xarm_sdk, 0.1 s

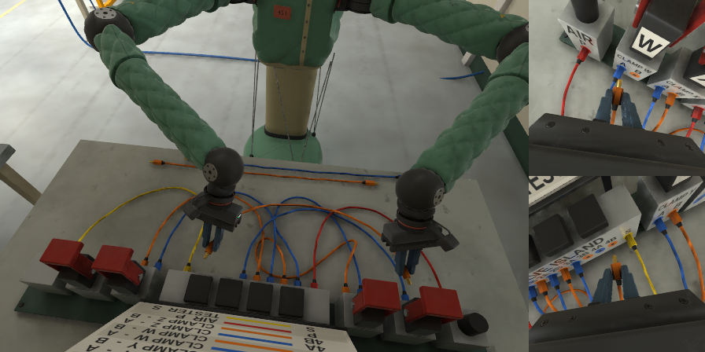R 1001 -111 108, 49 -13 -86, -24 -97 1, 17. L 990 352 104, 48 14 -86, 28 -96 0, 17. Base. Camera 1254 53 764, -59 -8 -81, -15 99 1
right.set_servo_cartesian([1001.3, -111.0, 107.6, 179.5, -30.1, -13.3])
right.set_gripper_position(131)
left.set_servo_cartesian([990.0, 352.0, 104.2, -179.7, -30.2, 16.1])
left.set_gripper_position(131)
base.move(0.0, 0.0, 0.0)

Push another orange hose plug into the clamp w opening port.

right.set_servo_cartesian([1015.9, -82.5, 94.9, 180.0, -30.0, -5.4])
right.set_gripper_position(1)
left.set_servo_cartesian([1005.5, 342.7, 90.8, -180.1, -30.0, 8.2])
left.set_gripper_position(0)
